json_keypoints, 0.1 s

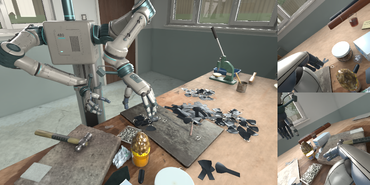R 375 206 105, 24 88 -41, 97 -25 2, 93, tips 15 -8 122, 24 101 120, 6 102 123, -9 32 79, -18 32 70. L 590 373 212, 2 1 -100, -58 -81 -2, 92, tips 15 6 122, 22 -100 120, 4 -101 123, -12 -101 120, -28 -99 100. Camera 1090 354 527, -90 4 -44, 5 100 -1
{"right": {"points": [347.0, 99.8, 154.5, 320.5, 219.7, 104.1, 430.0, 191.4, 106.3], "thumb": [15.3, -7.6, 121.6], "index": [23.7, 101.1, 119.9], "middle": [6.0, 102.5, 122.7], "ring": [-8.5, 31.6, 78.5], "little": [-17.9, 32.1, 70.2]}, "left": {"points": [587.8, 372.3, 332.2, 557.4, 327.4, 211.4, 622.7, 418.4, 213.1], "thumb": [14.8, 6.3, 121.8], "index": [21.5, -100.1, 120.2], "middle": [3.6, -101.4, 122.6], "ring": [-12.4, -101.4, 119.7], "little": [-28.1, -98.8, 100.0]}}

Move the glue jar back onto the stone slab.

{"right": {"points": [347.8, 99.5, 154.2, 321.4, 219.3, 103.9, 430.9, 191.0, 106.0], "thumb": [15.1, -7.5, 121.7], "middle": [5.9, 102.8, 123.1], "ring": [-8.6, 31.3, 77.5], "little": [-17.7, 32.3, 71.0]}, "left": {"points": [589.9, 371.7, 331.8, 559.1, 326.7, 211.1, 624.1, 417.9, 212.5], "thumb": [15.4, 7.1, 121.7], "index": [21.2, -100.8, 119.9], "ring": [-12.3, -101.4, 119.8], "little": [-28.5, -98.2, 99.7]}}
